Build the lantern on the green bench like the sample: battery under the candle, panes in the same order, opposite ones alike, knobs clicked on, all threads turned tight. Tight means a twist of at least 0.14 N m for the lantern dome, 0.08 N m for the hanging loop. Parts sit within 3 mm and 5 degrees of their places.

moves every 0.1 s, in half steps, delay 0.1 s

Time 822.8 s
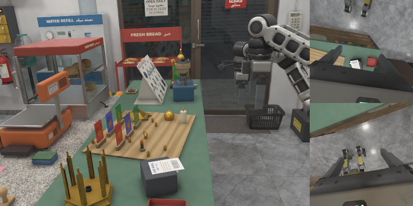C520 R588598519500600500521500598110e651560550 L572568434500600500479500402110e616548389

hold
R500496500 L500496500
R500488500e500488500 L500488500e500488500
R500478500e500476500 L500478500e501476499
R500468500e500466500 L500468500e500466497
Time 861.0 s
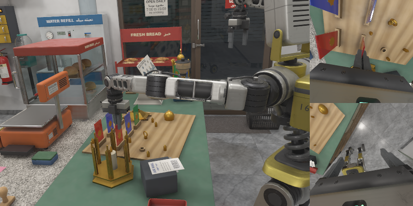C520 R600548576500600500576500565110e669511562 L453623514500600500595500470002e500560460

hold
L500484500
L500466497
L496444487501496501500
L491432473500494500500e500462476
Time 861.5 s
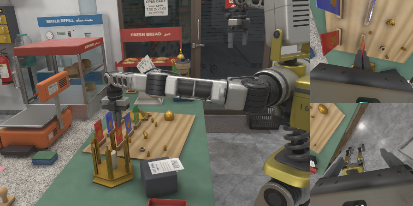C520 R600548576500600500576500565110e669511562 L453618514500600500595500470002e500559460

L484424450500490500500
L479422433500486500500
L475420422501484499500
L474420421499486499500
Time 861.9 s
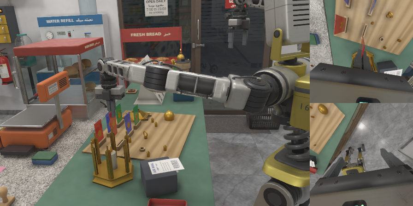C520 R600548576500600500576500565110e669511562 L449602502499600500598501479002e499551451

L475420422499486499500
L475424422500484500500
L473438414500482500500
L471456410499482499500
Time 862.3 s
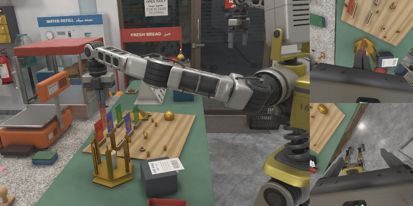C520 R600548576500600500576500565110e669511562 L443585484500600501600500490002e500545443

L469478409497482500500
L472496417499484501500
L483508445500490500500
L493514477500496500500
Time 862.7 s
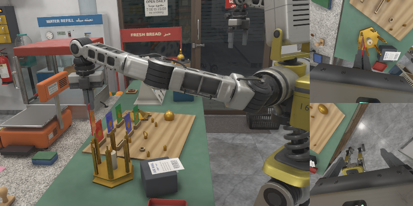C520 R600548576500600500576500565110e669511562 L437581466500600500600500503002e500544436

L497510497
L500504500
hold
hold
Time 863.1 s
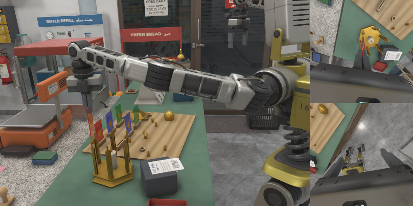C520 R600548576500600500576500565110e669511562 L437583464500600500600500503002e500545434

hold
hold
L500506500500498500500
L500512500497498500500
L500514500
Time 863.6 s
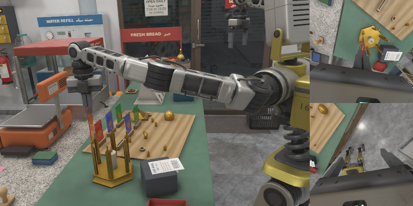C520 R600548576500600500576500565110e669511562 L437583464500600500600500504002e500545434

L500514500
L500516500
L500516500
L500516500
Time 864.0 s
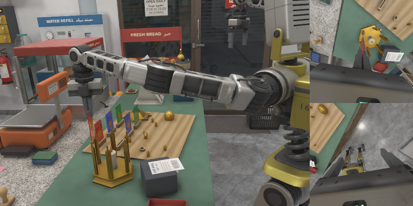C520 R600548576500600500576500565110e669511562 L437587464500600499600500504002e500546433

L500516500
L500514500
L500512500
L500508500
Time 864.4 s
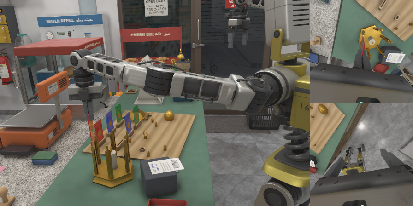C520 R600548576500600500576500565110e669511562 L437590464500600499600500504002e499548432

hold
hold
hold
L500516500
L500534500
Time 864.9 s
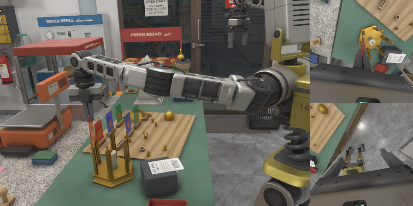C520 R600548576500600500576500565110e669511562 L437591464500600499600500504002e499548432

L500552500
L500562500
L500570500e500516489
L500570500e499516493
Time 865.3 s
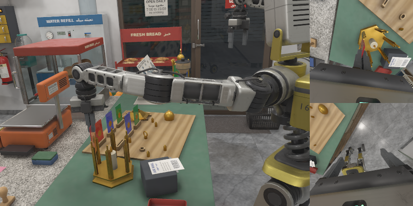C520 R600548576500600500576500565110e669511562 L437603464500600499600500504002e499552429

L500562500
L500556500
L500540500
L500522500
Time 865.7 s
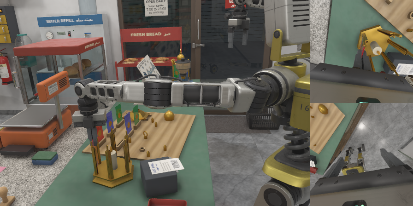C520 R600548576500600500576500565110e669511562 L437617464500600499600500504002e499556428

L500508500
L500502500
hold
hold
L500502500500500500514
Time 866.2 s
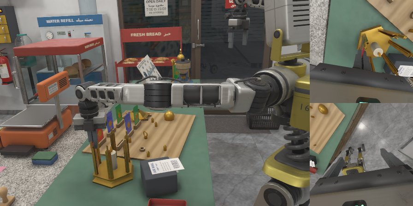C520 R600548576500600500576500565110e669511562 L437618464500600499600500504002e498557428

hold
hold
hold
L500492500
L500480500
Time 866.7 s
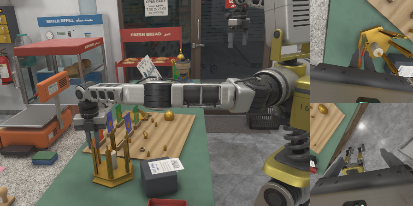C520 R600548576500600500576500565110e669511562 L437619464500600499600500504016e498557428

L500462500
L500446497500498500500
L508442482500492500500
L522450453500484500500
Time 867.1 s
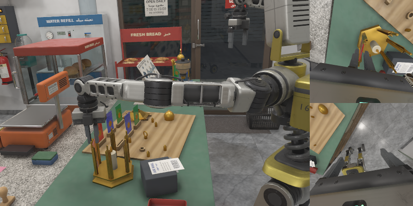C520 R600548576500600500576500565110e669511562 L437611464500600499600500505016e499555428

L532466425500478500500
L537484410500474500500
L539494407500470500500
L542496407499470499500
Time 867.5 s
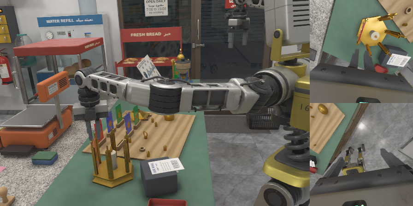C520 R600548576500600500576500565110e669511562 L443603450499600499598501520016e504555412

L531496428499478499500
L514498465
L503500494500498500500
hold
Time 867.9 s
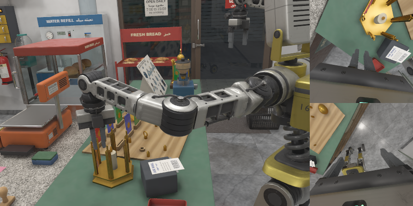C520 R601548576500600500576500565110e669511562 L449602435500600499593501536016e510562399

hold
B500500498
B500500492
L500500500 B500500484
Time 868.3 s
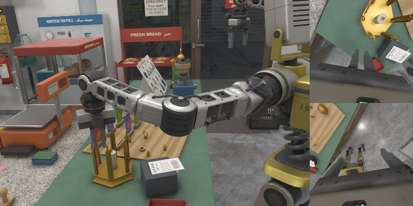C520 R601548576500600500576500565110e669511562 L449602436499600499593501535016e510562399

B500500475
B500500467
R501500501 L500500503 B500500459
B500500452
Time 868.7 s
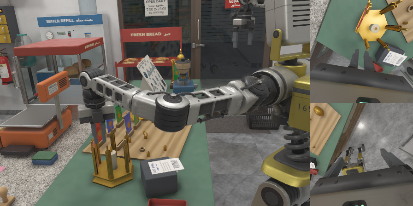C520 R607548577500600500580500560110e676511558 L448602445500600499595501530016e505562407

R503500500 B500500445
B500500438
L501500501 B500500433
L500500503 B500500429
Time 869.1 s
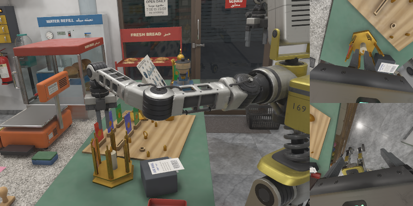C520 R627548578500600500589500545110e690511548 L447602477499600499599501513016e497562427

B500500425
B500500421
B500500419
B500500419
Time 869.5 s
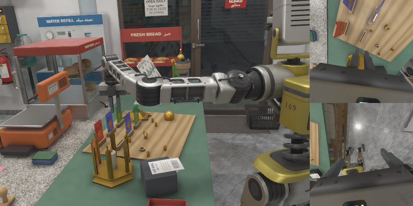C520 R652548574500600500597500524110e707511531 L453602517499600499599501490016e491562457

B500500419
B500500419
B500500420
B500500422
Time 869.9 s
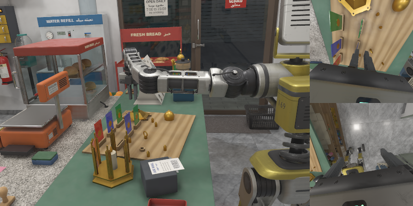C520 R677548564499600500600501499110e720511508 L471602557499600499594501466016e493562490

B500500426
B500500431
B500500436
B500500441
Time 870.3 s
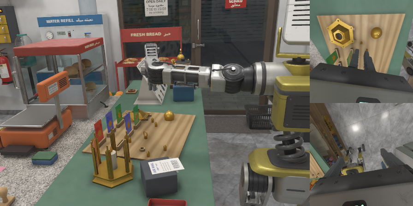C520 R698548548499600500597501476110e726511485 L495602589499600500584501445016e501562518

B500500447
L499500499 B500500454
B500500462
R499500501 B500500471
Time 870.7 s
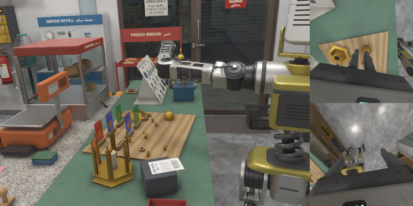C520 R710548535500600500592501461110e728511467 L517602608499600500574501432016e511562537

L499500499 B500500479
B500500487
R499500501 L496500498
L497500500 B503500507
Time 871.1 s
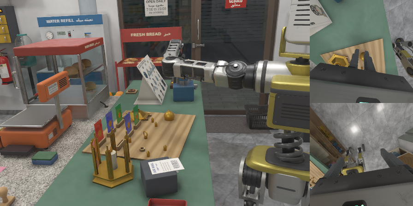C520 R714548529500600500589500454110e728511460 L526602614499600500569501427016e516562545

B507500520
B512500533
R500500503 L497500500 B517501544
L499500499499498499500 B521501554
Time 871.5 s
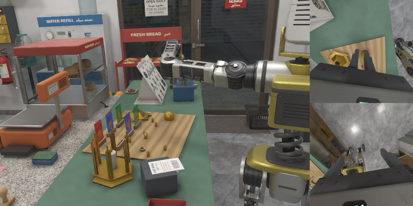C520 R712548536500600500591500459110e729511468 L520602611499600500573501431016e513562541

R497500503 L497502500 B524501563
B526502570
B527502574
R499500501 B528502575
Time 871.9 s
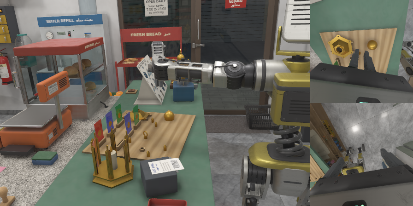C520 R701548561500600500597500477110e730511498 L498602599500600500585500447016e505562529

B527502575
B526502572
B525502567
B522501559
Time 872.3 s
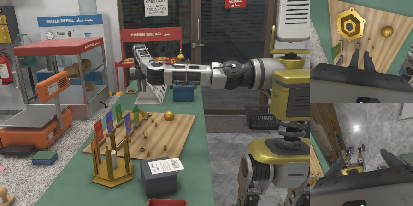C520 R682548588500600500600500499110e725511533 L476602579500600500594500467016e498562512

B519501550
B515500540
B510500528
R501500499 L501500501 B505500515
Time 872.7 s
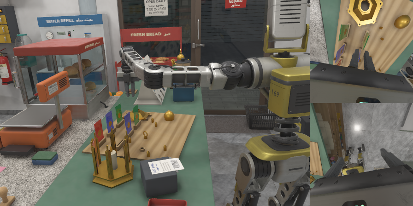C520 R665548604500600500599500515110e716511556 L463602563500600500598500482016e496562500

R504500496 L503498503
hold
hold
hold
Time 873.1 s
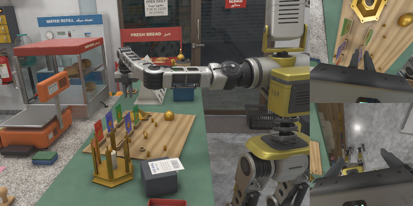C520 R663548606500600500598500518110e715511559 L462602560500600500599500485016e496562498

hold
L469508463500504500512
L438514429500508500500
L425520412501510499500
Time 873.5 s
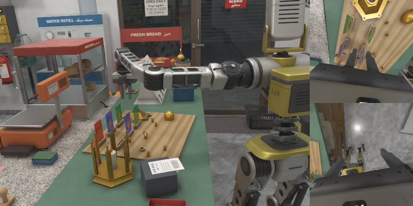C520 R663548606500600500598500518110e715511559 L457603555500600499599500483028e496563497

L426520413500510500500
L426518416499510501500
L426518416499510501500
L427518418501510501500
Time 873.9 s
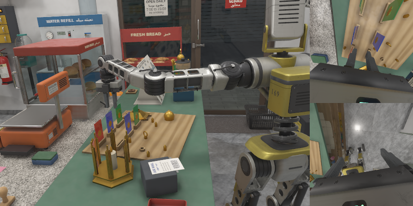C520 R663548606500600500598500518110e715511559 L441607536501600500597499475028e496566492

L433520423501508501500
L457520450499506501500
L480520478
L490512495
